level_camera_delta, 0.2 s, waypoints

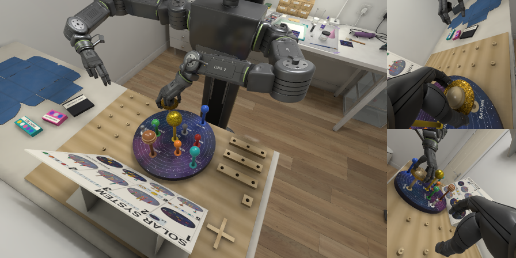R -324 478 601, 19 95 -26, 55 -33 -77, 59, tips 13 3 104, 20 75 105, 5 75 105, -8 34 56, -18 33 50. L -63 525 537, 0 100 3, 94 -1 35, 63, tips 14 -1 105, 18 -77 106, 4 -76 105, -9 -34 56, -18 -33 49. Base. Camera 1488, 5 79 61, 100 -6 0

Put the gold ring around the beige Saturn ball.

R500500500500500500499t500500500i500500500m500500500r500500499l500500500 L500500500500500500501t500501500i500499500m500499500r500500499l500500500 B500500500
